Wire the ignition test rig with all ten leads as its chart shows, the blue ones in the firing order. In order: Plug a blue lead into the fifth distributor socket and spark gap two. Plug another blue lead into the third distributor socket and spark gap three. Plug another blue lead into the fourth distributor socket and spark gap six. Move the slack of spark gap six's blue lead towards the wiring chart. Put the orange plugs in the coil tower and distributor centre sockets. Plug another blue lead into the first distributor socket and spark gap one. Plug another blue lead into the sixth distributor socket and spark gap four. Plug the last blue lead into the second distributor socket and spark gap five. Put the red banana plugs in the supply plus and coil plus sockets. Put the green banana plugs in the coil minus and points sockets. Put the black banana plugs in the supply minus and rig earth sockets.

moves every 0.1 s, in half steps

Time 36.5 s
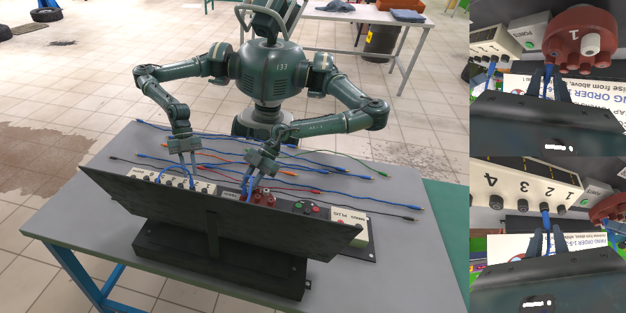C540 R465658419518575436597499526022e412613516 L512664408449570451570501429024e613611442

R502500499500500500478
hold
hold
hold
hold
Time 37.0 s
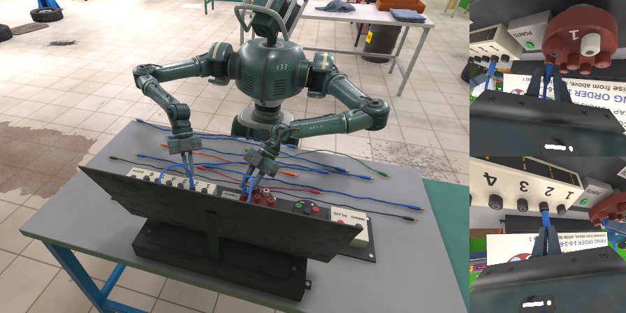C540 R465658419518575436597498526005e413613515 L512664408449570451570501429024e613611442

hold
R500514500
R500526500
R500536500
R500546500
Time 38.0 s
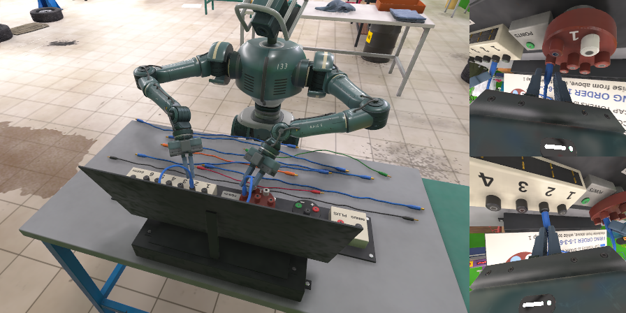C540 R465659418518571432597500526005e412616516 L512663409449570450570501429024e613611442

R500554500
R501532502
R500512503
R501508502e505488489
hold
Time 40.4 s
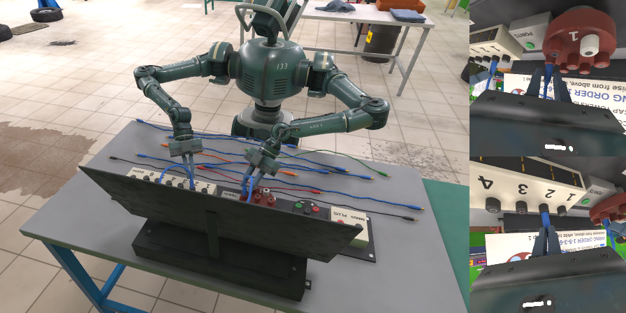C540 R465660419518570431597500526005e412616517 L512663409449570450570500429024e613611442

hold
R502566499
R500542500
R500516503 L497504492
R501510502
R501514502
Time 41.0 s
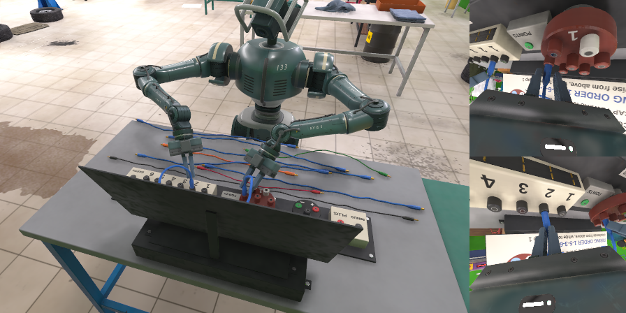C540 R465659419518574435597499526005e412615516 L512664408449570451570501429024e613611442

R501514502
hold
R501516502506500501518
hold
R500512500503500500500
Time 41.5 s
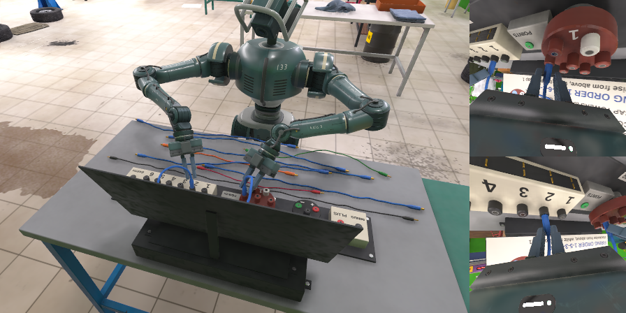C540 R465661419518575436597499526018e413615515 L512664408449570451570501429024e613611442

hold
hold
hold
hold
R498494504 L505494504
R497486510 L510486510
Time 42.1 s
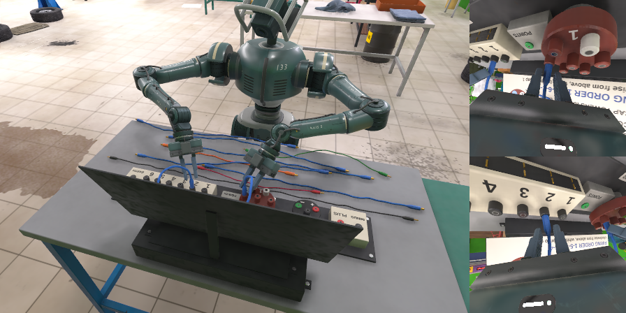C540 R465660419518575437597499525023e413615516 L512663408449570451570501429024e614610442

R495476521 L519472519e518476507
R492468530e487482527 L528458529
R490458540 L538448542
R489450550 L542444551
R491452559 L543452562
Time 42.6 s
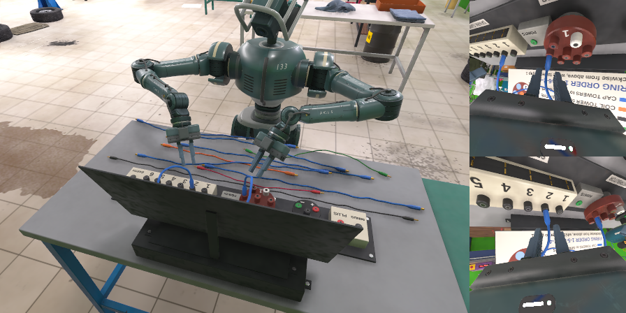C540 R463650429518575436597499525023e409611524 L520651418449570451570501429024e623603446

R496456565 L539464570
R503470572 L531480566
R510482575 L521492556
R515492568 L513498538
R517498560 L505500521
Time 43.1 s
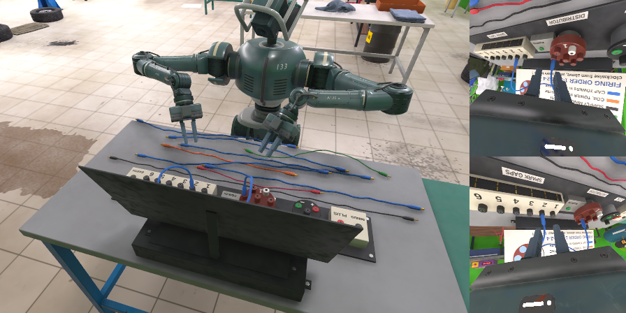C540 R464643446518575436597499525023e406609540 L528646433449570451570501429024e630601449

R513500545
R507502530
R502502513 L500502500
hold
R502500499
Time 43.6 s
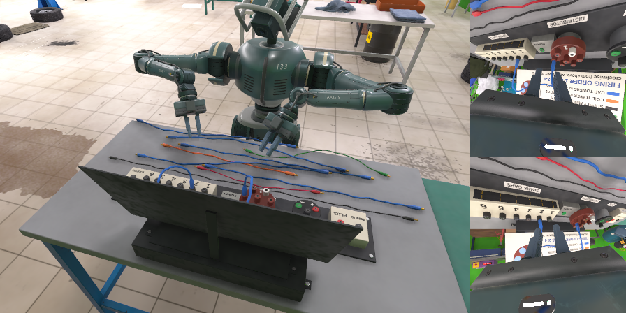C540 R466643455518575436597499526023e406609545 L528646435449570451570501429024e630601449

L500500500
hold
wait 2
L498498501
hold
hold
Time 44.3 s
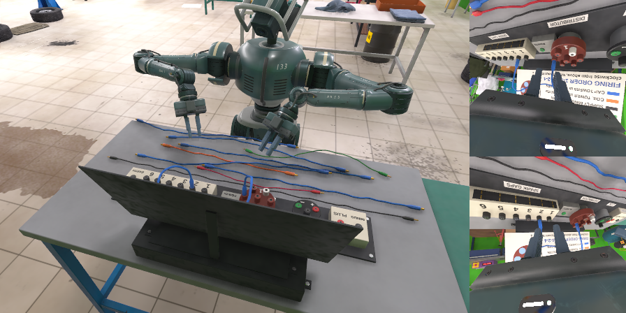C540 R466643455518575437597499526023e406609544 L528646435449570451570501429024e630601449

hold
B496502500
B485506500
B471512500
B459517500
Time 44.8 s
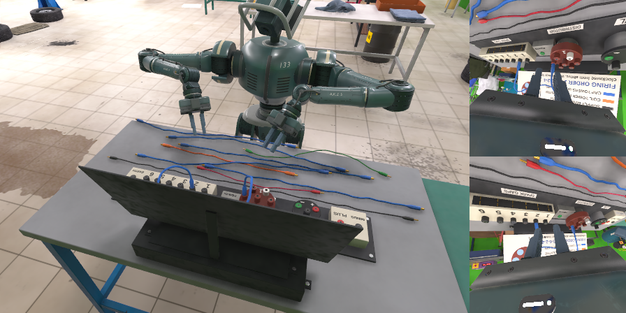C540 R472643462518575437597498526023e410609550 L534646442449571451570501429024e634601455

B452520500
B452520500
L500500500499500498500 B458517501
B469512501
L498502497 B484506500
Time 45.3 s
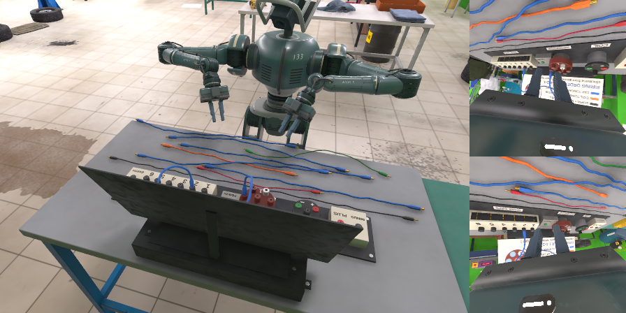C540 R487642481518575436597499526023e425609569 L549645461449570450570500429024e650601475

hold
hold
hold
hold
hold
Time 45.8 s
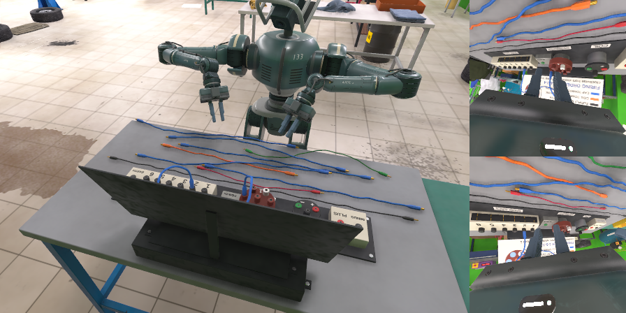C540 R487643481518575437597499526023e426609570 L549645461449570450570500429024e650601475

hold
R500500500500500500509 L500500500500500500508
R498502501503498500500 L506502501503502498500
R495504504507494502500 L513504501505506494500
R493506508514490505500 L523506498509510488500
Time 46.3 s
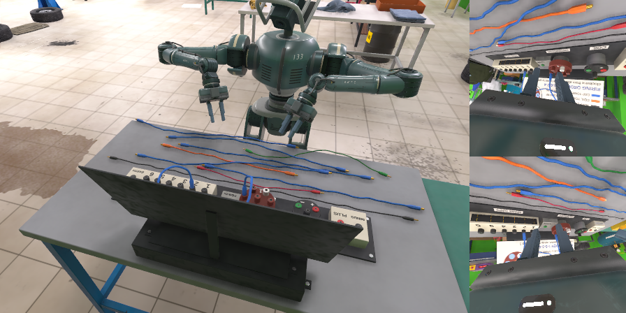C540 R486643482519578440596499529032e426609570 L551646461450574454568500427032e651600476

R492508509519486506500 L530510498512512486500
R488512511523484508500 L539512499516516481500
R483514515524482509500 L546512499518518477500
R483514515525480511500 L548512497518518477500
R483512515527478513500 L549512499517520475500
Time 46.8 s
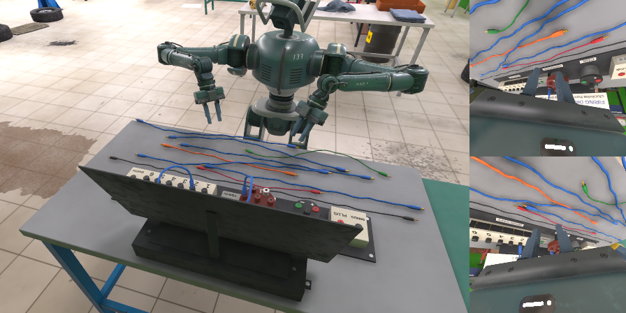C540 R482647485520591462590499544032e426608566 L562649461460588474555500417032e658599481

R482512513525478514500 L549512499515520474500
R481512514523480515500 L549512499515520474500
R479510515525480517500 L550512498513520473500e500490503
R481510514525480517500 L550512498513520473500
R479510513523480518500 L550512498512520472500
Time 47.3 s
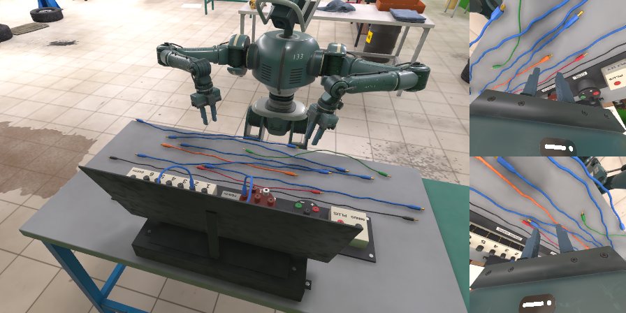C540 R477650489511599488579499561032e428606557 L576652460480598492538500408032e660598482

R479510513520480517500 L550512498512520472500
R479512513521480519500 L551512495509520471500
R478514511520480520500 L551514495509518471500
R477518512518480521500 L551518495508518470500
R477522512518480521500 L551522495506520471500
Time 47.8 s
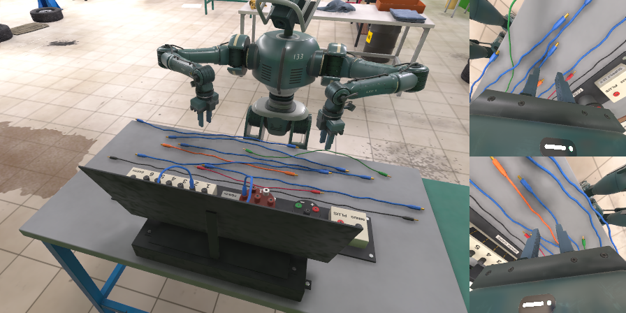C540 R471654492493599507566500575032e430605549 L590657459507600502520500402032e658597481

R478524511518480521500 L552524494503520470500e492496496
R478526511517480523500e511496475 L553524491503520470500e492492496
R477526509515480524500e511494475 L553522491503518470500e491500494
R477524509515480524500e511490475 L551522492502518469500e490504493
R477524509515480524500e514486475 L551524492500520470500e490506493
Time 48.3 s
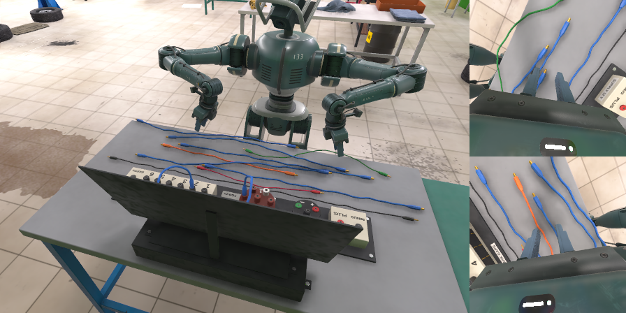C540 R465661495468593519551500586032e433604542 L605663457535594501501500400032e656597479

R477524509513480525500e514482475 L550524491499520471500e495502496
R478524507512480526500e515480474 L550524491498520470500
R478524507512480526500e517480473 L550522491498520470500
R478524507511480525500e517482475 L550522491496518471500
R478524507508482524500e517492475 L549522489494518472500
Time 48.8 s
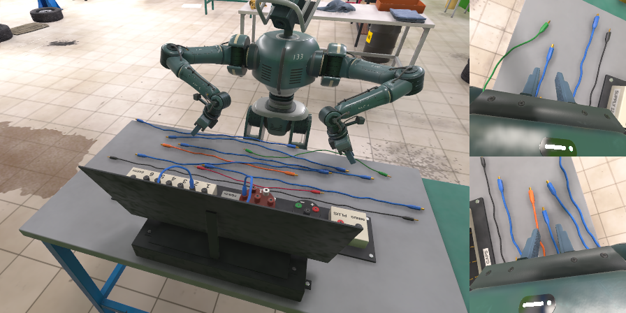C540 R459668497443580520533500594032e438600535 L619670454559580490483500402032e654598478

R479528505507484522500 L542526489495516476500
R481532504506486518500 L536532491496514481500
R484534505504490512500 L530534493498510487500
R488532504500494507500 L521530495497504492500
R492526503 L513524498498502497500
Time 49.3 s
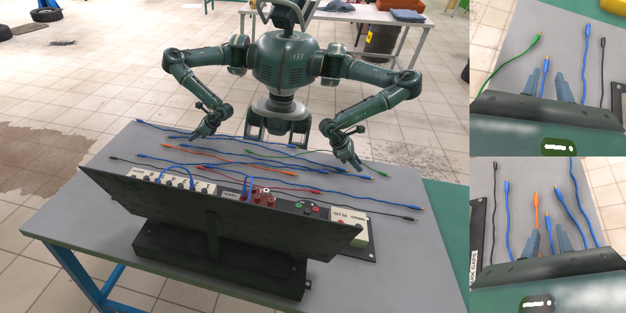C540 R454677499431571517524500597032e440603531 L627678452568571481473500404032e654602477

R496516501 L504516499
R497508500 L502510499
hold
L500500500
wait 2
R492504503 L512506499
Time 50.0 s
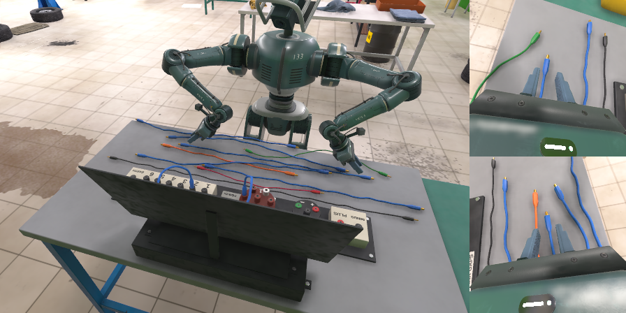C540 R454678499432571517524500597032e440604530 L628679452568571481473500404032e654603477

R481510504 L525514497
R470518507 L537524493
R463524507501502502500 L538530492
R466528508 L528534494
R476530505 L515532497
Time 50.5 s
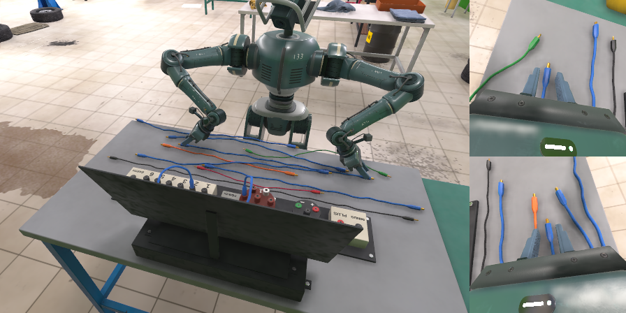C540 R446684500431570518525500597032e437606534 L636686450568571481473500404032e659606480

R487526502 L506522498
R496522501 L501512502
R498514501
R500508500
L500502500
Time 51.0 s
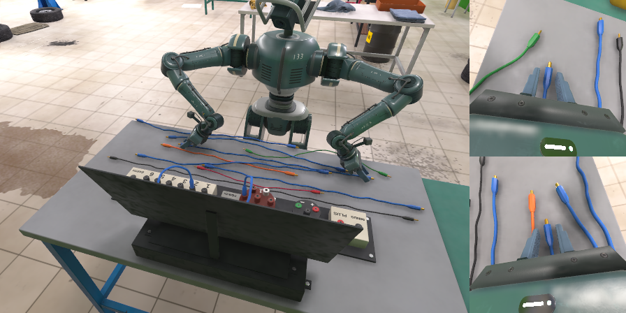C540 R444689501431570518525500597032e437609534 L637689450568571481473500404031e658608480

R500504500
hold
R500504500500500497468 L500502500500498500468
hold
R501504502 L499502496500500500500
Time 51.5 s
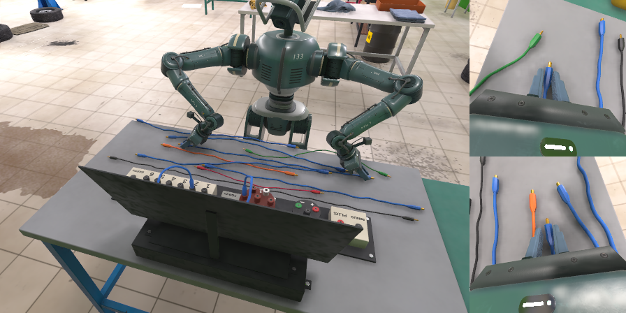C540 R444689500431571517525501597016e437609534 L637689451568571482474500403015e658608479

L499500496
hold
hold
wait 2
R502496503 L497494500
R504486502 L496484501501500502500
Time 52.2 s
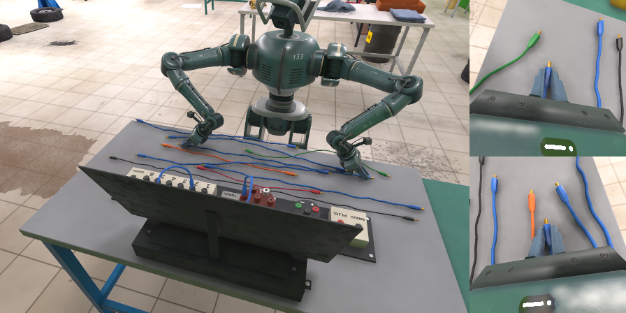C540 R444688501432571518525500597014e437609535 L637688450568571481474500404014e658608479

R505468496499504496500e498476507 L492468499502496506500
R505454494497508490500 L486454498503492510500
R506444491495514484500 L480442497505488516500
R506438488493518480500 L475436496504482522500
R505434486491522477500 L472432493503480525500
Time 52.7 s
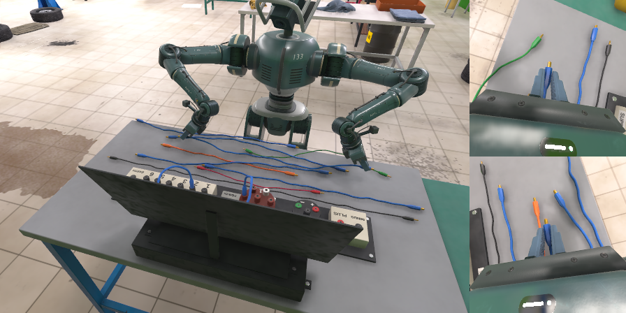C540 R446674498444580521536500593014e434602540 L631674449558581491485500401014e662603483

R505432484490522473500 L470432490503478528500
R504432482488524474500 L467432489502478530500
R505434479487524475500 L467434489501478529500
R505442476487522475500 L461440487500478527500
R506452471484520475500 L451450481500478527500
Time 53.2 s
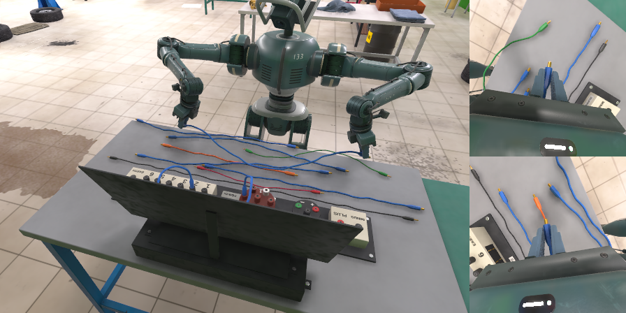C540 R447656493471594519555500583014e431597549 L621656446535594502506500400014e665598486

R506462461482520476500e498490511 L438460473499480526500
R507470455482520476500e501492502 L432470471497482522500
R508476450479520475500e502496499 L425476468495482521500
R507482448478520477500 L421480466497482522500e458486474
R507482445476520478500 L420480465497482522500e457486475
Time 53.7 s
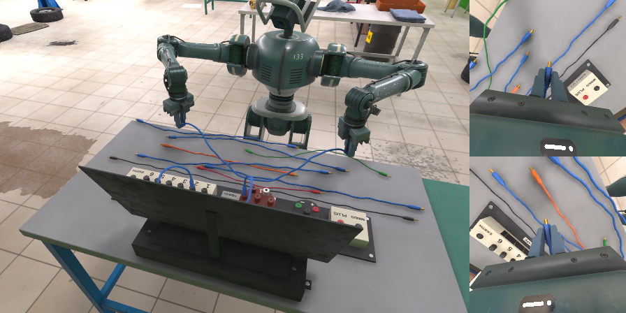C540 R449649481494600506569500573014e431596550 L604649438516599504522500403014e656594480

R507480445476520478500 L421478464494480522500
R507480445477518479500 L421480464493480520500
R507480445477518479500 L418478463491482522500
R506478444477520482500 L414478461491482522500
R503476443479522485500 L413476459489480523500
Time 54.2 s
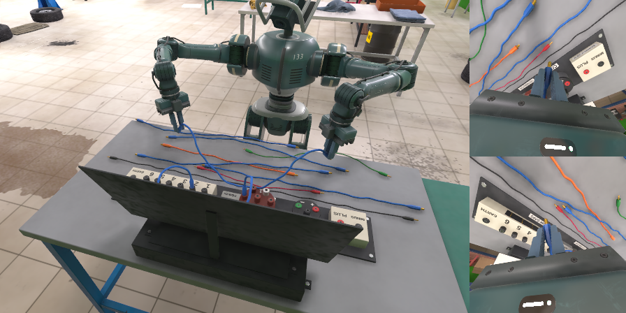C540 R450642464513597481582500557014e432597548 L579642427494600498542500409014e643593474

R501476440483522490500 L408474456488478524500e448490483
R501474437485524493500 L404472454488476524500
R502472434486524495500e518484467 L403470452485476523500
R502472434486524495500 L403472449484478522500
R501478437485522493500 L406478450482478523500
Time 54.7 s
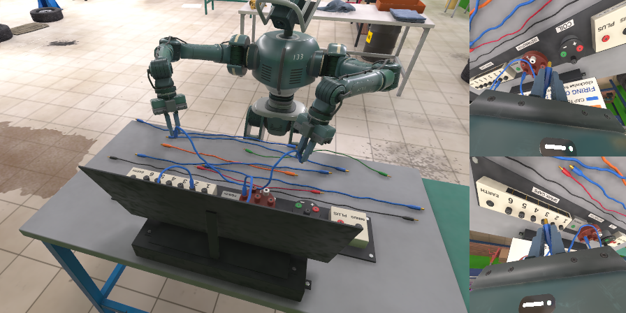C540 R451635448514593467592500539014e436595540 L555635415477596483559500419014e627591469

R501488437484522495500 L407484451481480524500
R504508438481518494500 L419502453479484523500
R508528440475512493500 L431526454479488523500e471518494
R510556443472506493500 L444550454476492525500
R513574446470504492500 L454568457475496523500
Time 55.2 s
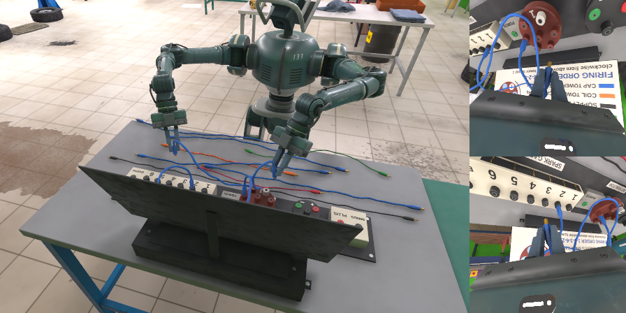C540 R452640431514584448597500526014e438600535 L533639402460583462570501428014e616596467

R513580451471502491500e496544495 L463576463478498521500
R512576459477500492500 L470574470483500517500
R509564471485498496500 L480562480488500511500
R507550482492498499500 L487548485492500506500
R503530490494500499500 L493532490
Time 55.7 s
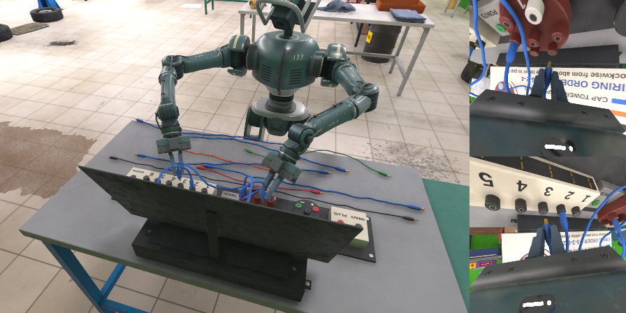C540 R455659421518572433597500525014e438610532 L525657395450571451570500429014e614608465

R501518494 L498520497
R500508497 L500508500
hold
hold
hold
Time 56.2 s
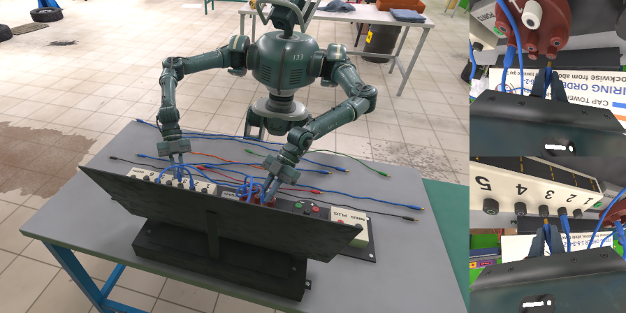C540 R455661420517572432597500525014e438612532 L525659394450571451570500429014e613610465

hold
hold
hold
hold
hold
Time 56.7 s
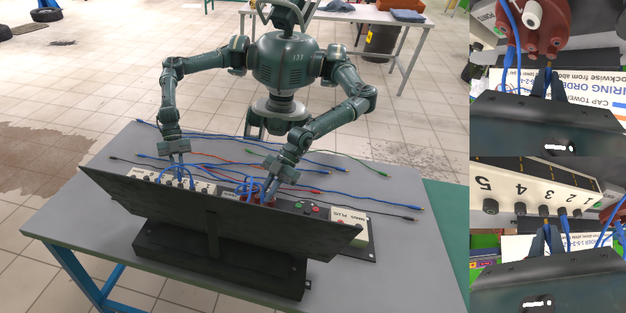C540 R455661420517572433597500525014e438612532 L525659394450571451570500429014e613610465

hold
hold
hold
hold
hold
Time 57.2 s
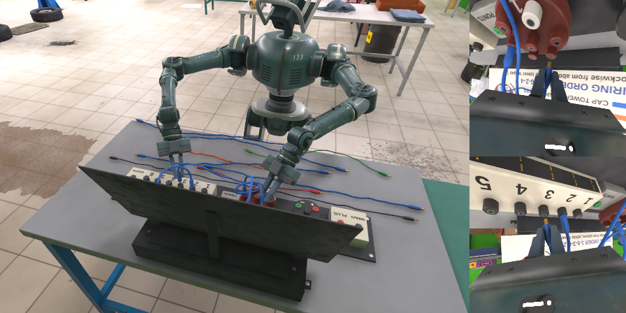C540 R455661420517572433597500525014e438612532 L525659394450571451570500429014e613610465

R500502500 L500504500
R498504501 L500508500e497496500
R498508501 L500512500
R498510501 L499514498
R500514500 L502518499
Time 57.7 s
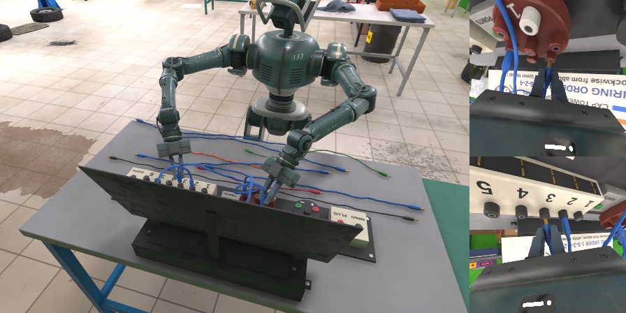C540 R454663421517572432597500525014e438612532 L525662394450571451570500429014e612610465

R500516500 L500516500
R500514500 L500514500
R500516500 L500518500
hold
hold
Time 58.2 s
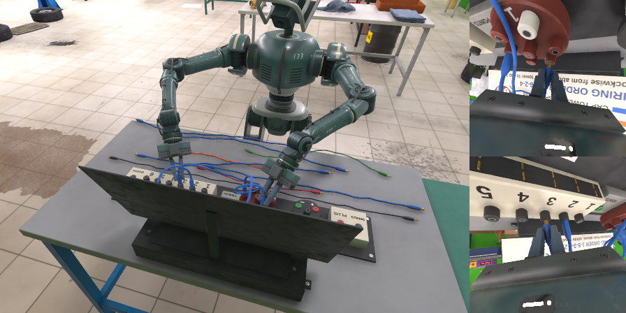C540 R454664421517571432597500525014e438613532 L525663394449570450570500429014e612611465

R500526500 L500530500
R501540502 L500542500
R501546502 L501550502
R501554504 L501558502
R501554504 L501558502
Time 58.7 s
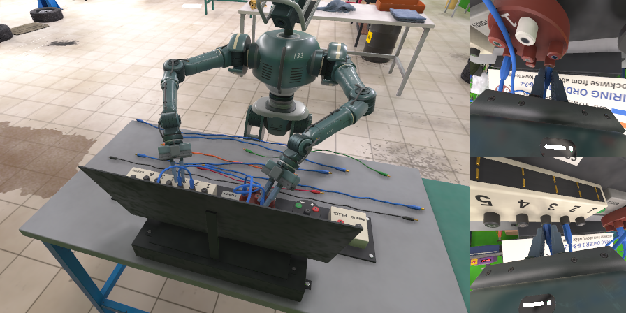C540 R454666421517568429597501524014e438616532 L525665394447567448570500429014e613613465

R501544504 L501552502
R501524502 L500530500
R500502500 L499508498
R502498499 L499504498
L500502500
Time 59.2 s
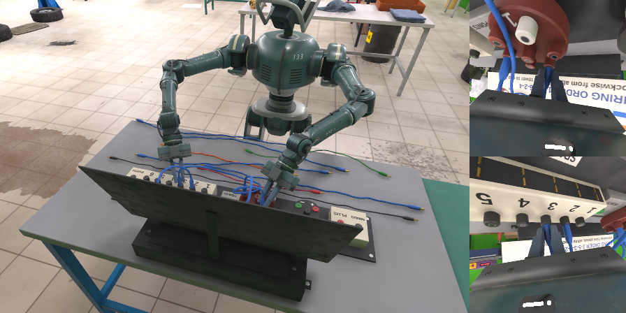C540 R454666421517571432597500525014e438615532 L525665394449571450570500429014e612613465

R501498502
hold
R501498502502500499510 L498504501
L500512500
L501522502
L501534502e494508499
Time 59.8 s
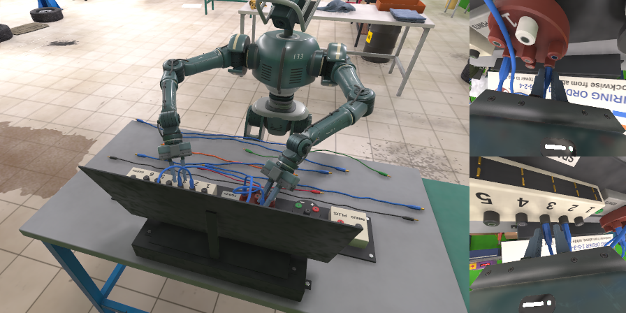C540 R454666421518571432597500525024e438615532 L525665394449570450570500429014e612613465

L501544502
L501550502
L501556502
L502556503
L502550503
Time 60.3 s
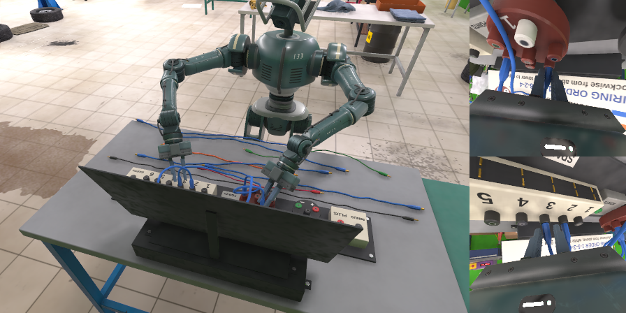C540 R455665422518571432597500525024e438615532 L525665394448567448570500429014e613613465

L501528502
L500504500
L498498501
hold
hold
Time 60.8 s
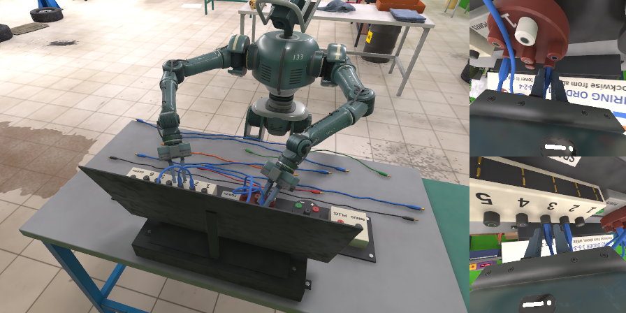C540 R454666421518572433597499525024e438615532 L525665394450571450570500429014e612613465

hold
L498498501502500499510
hold
hold
hold
hold
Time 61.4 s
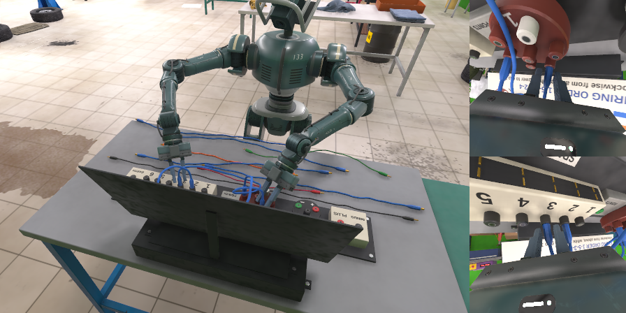C540 R454666421518572433597500525024e438615532 L525665394450571451570500429024e612612465

hold
R499494506 L505494504
R497486512e491482512 L512486509
R493472525e485476523 L520472517
R488458538 L527460527
